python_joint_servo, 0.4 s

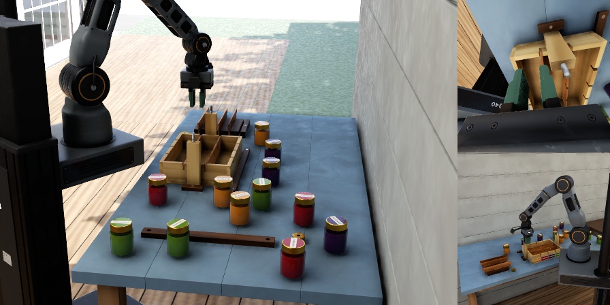R joints 12 13 123 -1 44 -47, 418 -76 967, 0 -1 -100, 59 -81 0, 20. Torso joints 513. Base. Camera -872 -1470 1492, 67 65 -34, 70 -71 1
arm.servo_j([0.205, 0.233, 2.144, -0.009, 0.769, -0.827])
arm.gripper.move(0.020)
torso.move(0.513)
base.move(0.000, 0.000, 0.000)

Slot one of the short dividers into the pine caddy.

arm.servo_j([0.020, 0.441, 1.902, -0.001, 0.798, -0.648])
